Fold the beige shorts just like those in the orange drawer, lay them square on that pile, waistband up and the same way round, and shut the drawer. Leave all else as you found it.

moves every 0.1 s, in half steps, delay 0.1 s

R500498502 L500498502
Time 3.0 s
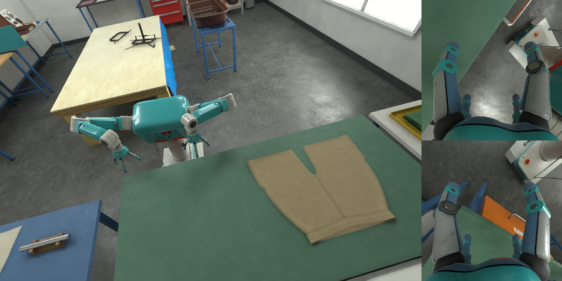C549 R346726417500600501599500510126t500427623i572500623m500572623r428500623e285677454 L452726434500600500401500489126t500573623i573500623m500427623r427500623e503687483

R500494502 L500494502
R500488502e498496500 L500488502e501500496
R501480504e498492500 L499482504e503498495
R501476504498500500500e498486500 L499476504e503492497
R500470502e500480500 L500470502498500500500e500484498
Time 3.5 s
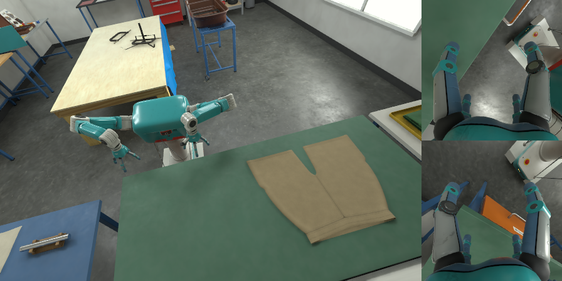C549 R346724417500600501599500510126t500427623i572500623m500572623r428500623e285676454 L452724434500600500401500489126t500573623i573500623m500427623r427500623e503687482

R500462502e501470502 L500464502e500476500
R500458502e503464505 L501458504e498468500
R500454502e503462505 L500452502e498466501
R500448502e503462505 L500446502e496464499
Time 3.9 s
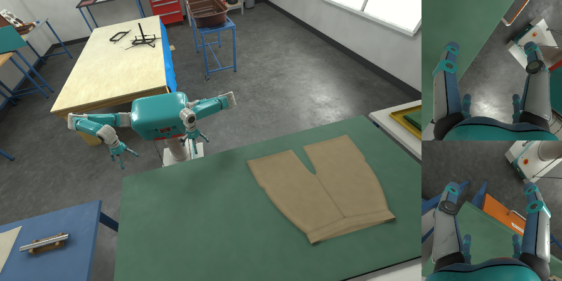C549 R346717417500600500599500511126t500427623i572500623m500572623r428500623e285670455 L452717435500600500401500489126t500573623i573500623m500427623r427500623e503682482

R500444502e505458505 L500444502e496462501
R500448502e504458507 L500448502e496460501
R500452502e505460505 L500454502e495462503
R500458502e503462505 L500458502e497464503
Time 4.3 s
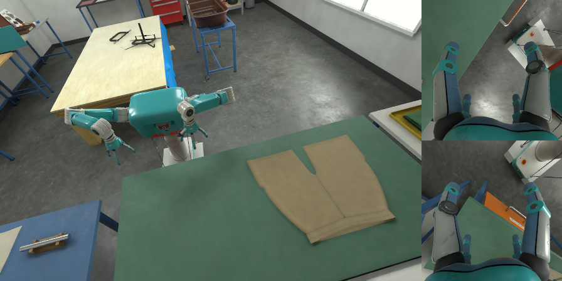C549 R346706417500600500599500510126t500427623i572500623m500572623r428500623e286661456 L452706435500600500401500489126t500573623i573500623m500427623r427500623e502673482

R500458502e503460505 L500458502e497464503
R500456502e503460505 L500456502e497462503
R500454502e503460505 L500454502e497462503
R500454502e503460505 L500454502e497462503
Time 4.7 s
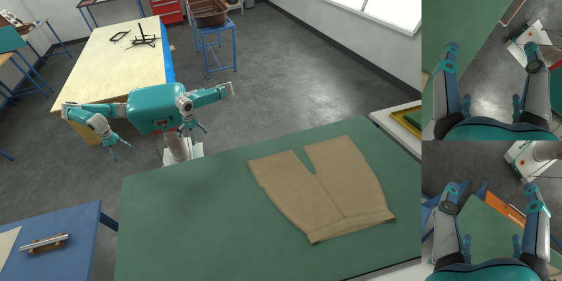C549 R346697417500600500599500510126t500427623i572500623m500572623r428500623e287653457 L452697435500600500401500489126t500573623i573500623m500427623r427500623e501665483

R501456502e503460505 L500456500e497462503
R500456502e503460505 L500456500e497462503
R500456500e503460505 L500456502e497462503
R500458502e503460505 L500458502e499464504
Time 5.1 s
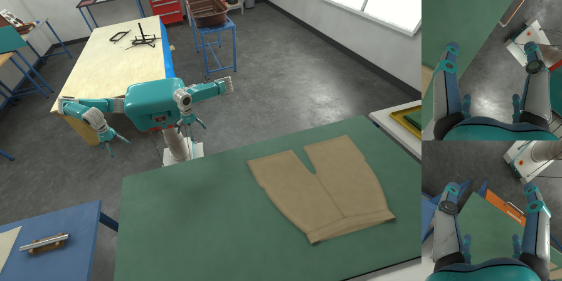C549 R346688417500600500599500511126t500427623i572500623m500572623r428500623e287644458 L452688435500600500401500489126t500573623i573500623m500427623r427500623e500657483

R501458502e503460503 L500458502e500464502
R500454502e503460503 L500454502e498462501
R500454502e503460503 L500454502e498460501
R500452502e503460503 L500454502e498460501
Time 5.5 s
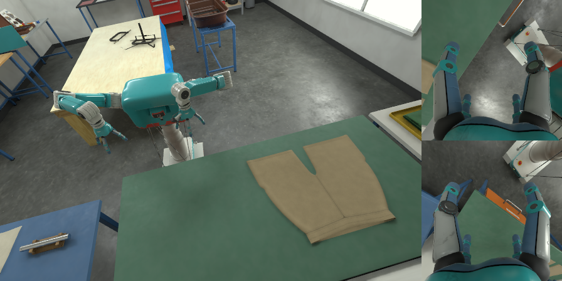C549 R346679417500600500599500510126t500427623i572500623m500572623r428500623e288635459 L452679435500600500401500489126t500573623i573500623m500427623r427500623e500648483

R500456502e503460503 L501454502e498460501
R500458502e503460503 L500456500e498462501
R500458502e503460503 L500458502e498464501
R500458500e503462503 L500458502e500464502
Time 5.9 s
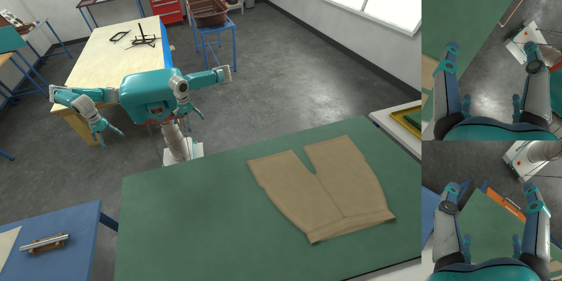C549 R346670417500600500599500510126t500427623i572500623m500572623r428500623e289627460 L452670434500600500401500489126t500573623i573500623m500427623r427500623e499640484

R500458502e502464500 L500460502e500464502
R500456502e502462500 L500456502e498464500
R500456502e502460500 L500456502e498464500
R500456502e502460500 L500456500e498462500
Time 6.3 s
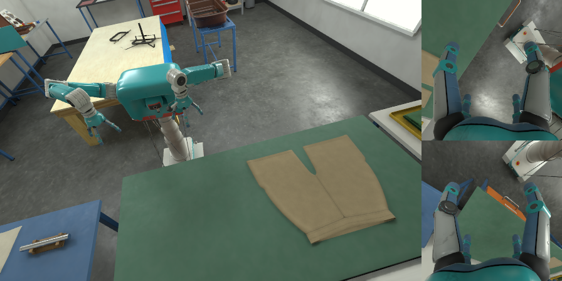C549 R346661417500600500599500511126t500427623i572500623m500572623r428500623e289618460 L452661435500600500401500489126t500573623i573500623m500427623r427500623e499632484

R500454502e502460500 L500454500e498460500
R500454502e504458501 L500454502e498460500
R500456502e504460501 L500456502e500462500
R501458502e502462500 L501458502e500464500
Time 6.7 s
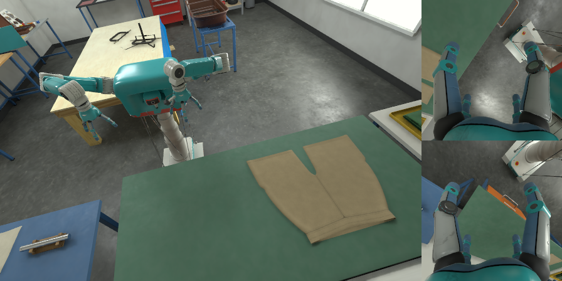C549 R346652417500600500599500510126t500427623i572500623m500572623r428500623e290610461 L452652434500600500401500489126t500573623i573500623m500427623r427500623e498624484

R500456502e502462500 L500456502e498464500
R500456502e502464500 L500458502502500500500e499466498
R500460502e502464499 L500460502e499466498
R500460500e502464499 L500458502e500466498
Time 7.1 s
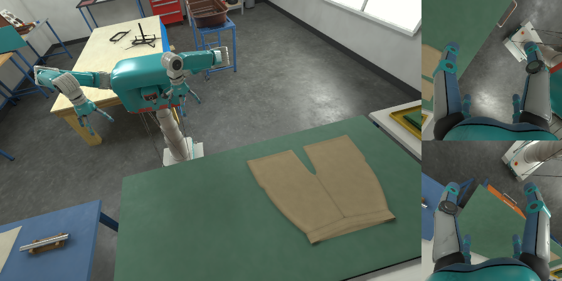C549 R346643417500600500599500511126t500427623i572500623m500572623r428500623e290601461 L452643434500600500401500489126t500573623i573500623m500427623r427500623e498616484

R500458500e502462499 L500456502e500466498
R500456502500500500500e500462498 L500456502e500466498
R500454502e500462498 L500456502e500464498
R500458502e500464498 L500460502e500466498
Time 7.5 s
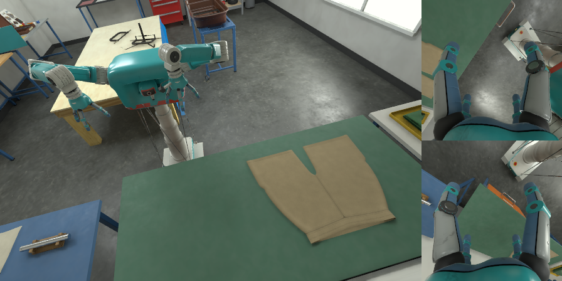C549 R346635417500600500599500511126t500427623i572500623m500572623r428500623e290593461 L452635434500600500401500489126t500573623i573500623m500427623r427500623e497608483

R500466502e499466498 L500466502e502470499
R499472504e497470497 L500472502e504474499
R500478502e499480498 L500478502e503484497
R500484502e501490496 L500484502e501496496
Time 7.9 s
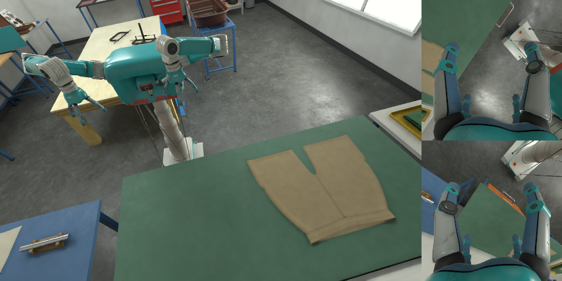C549 R346628417500600500599500511126t500427623i572500623m500572623r428500623e290586460 L452628434500600500401500489126t500573623i573500623m500427623r427500623e498602483

Re501498496
hold
hold
hold
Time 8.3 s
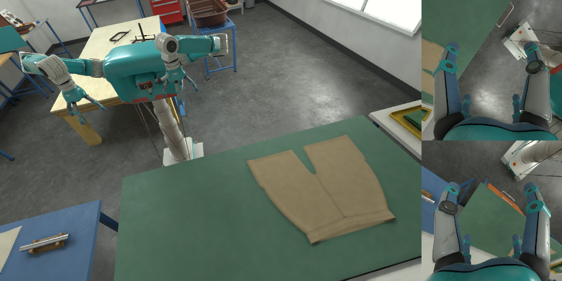C549 R346627417500600500599500511126t500427623i572500623m500572623r428500623e289585460 L452626434500600501401500489126t500573623i573500623m500427623r427500623e498601482

E503506
E513526
E527555
E538578
E541583
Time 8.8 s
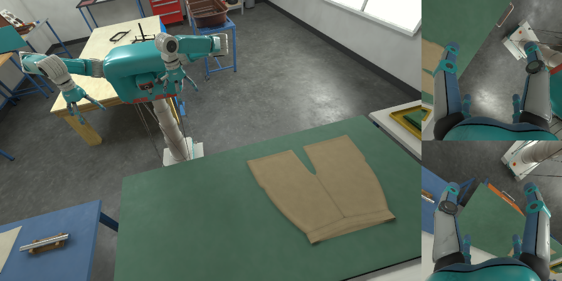C549 R346626417500600500599500511126t500427623i572500623m500572623r428500623e290585460 L452626434500600501401500489126t500573623i573500623m500427623r427500623e498601482

E531564
hold
hold
hold
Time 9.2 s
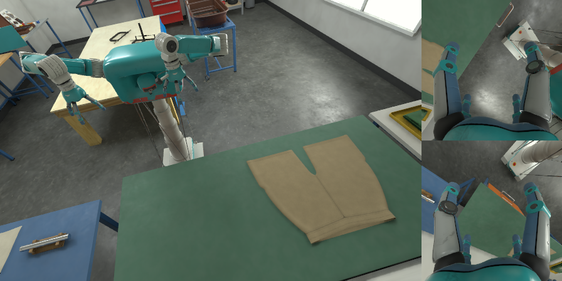C549 R346626417500600500599500511126t500427623i572500623m500572623r428500623e290585460 L452626434500600500401500489126t500573623i573500623m500427623r427500623e498601482

hold
hold
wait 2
B500500506
B500500520
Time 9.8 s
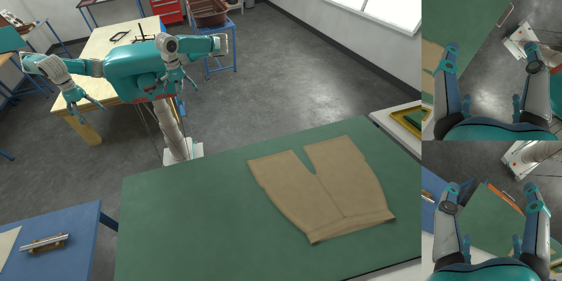C549 R346626417500600500599500511126t500427623i572500623m500572623r428500623e290585460 L452626434500600500401500489126t500573623i573500623m500427623r427500623e498601482

R501496503 L503496504 B500500537
R504496504 B500501544
B500503537
B500504521
